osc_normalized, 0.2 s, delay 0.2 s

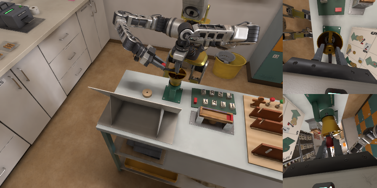R 444 -15 1098, -19 85 -49, -98 -21 0, 23. L 421 65 1097, 0 0 -100, 100 4 0, 37. Base. Camera 1098 236 1713, -54 -32 -78, -49 87 -2

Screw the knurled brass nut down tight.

[0.000, 0.000, 0.000, 0.000, 0.000, 0.000, 1.00, 0.002, 0.000, 0.000, 0.007, -0.004, 0.709, 0.34, 0.000, 0.000, 0.000]
